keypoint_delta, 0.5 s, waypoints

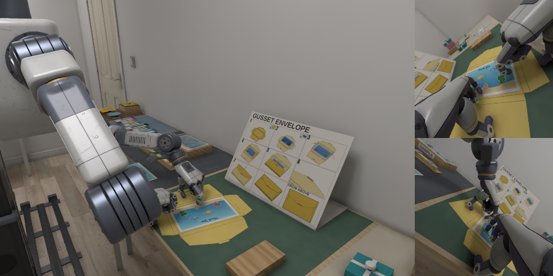R -147 531 755, 26 94 21, 74 -33 59, 39, tips 15 9 113, 15 83 114, 6 44 75, -9 40 66, -21 39 60. L -71 540 855, 4 100 -3, -74 5 68, 37, tips 15 -11 113, 15 -83 114, 6 -44 74, -10 -40 66, -21 -39 60. Base. Camera 547, -1 34 94, 100 2 0

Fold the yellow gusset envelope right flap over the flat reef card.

R512479505504499502498501497t500501500i500500500m500500500r500500500l500500500 L500511502499498498493500504t501499501i500500501m500500500r500500500l500500502 B500500500
